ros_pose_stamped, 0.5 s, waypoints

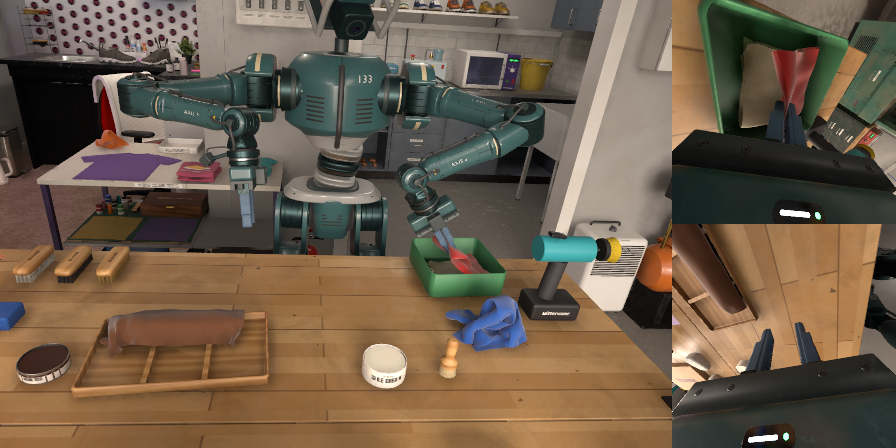R 429 -200 172, 21 8 -97, -98 0 -21, 31. L 362 279 87, 2 56 -83, -6 83 56, 4. Base. Camera 1352 -60 604, -90 5 -43, 3 100 6
right_pose: {position: {x: 0.4290, y: -0.2003, z: 0.1720}, orientation: {x: -0.705, y: 0.700, z: -0.047, w: 0.104}}
right_gripper: {position: 0.0311}
left_pose: {position: {x: 0.3619, y: 0.2789, z: 0.0870}, orientation: {x: -0.025, y: 0.956, z: 0.293, w: 0.017}}
left_gripper: {position: 0.0037}
base: {forward: 0.0000, left: 0.0000, turn_left: 0.000}

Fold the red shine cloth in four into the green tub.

right_pose: {position: {x: 0.4290, y: -0.2003, z: 0.1719}, orientation: {x: -0.705, y: 0.700, z: -0.046, w: 0.104}}
left_pose: {position: {x: 0.3625, y: 0.2716, z: 0.0789}, orientation: {x: -0.017, y: 0.955, z: 0.294, w: 0.016}}
left_gripper: {position: 0.0000}
base: {forward: 0.0000, left: -0.0003, turn_left: 0.000}
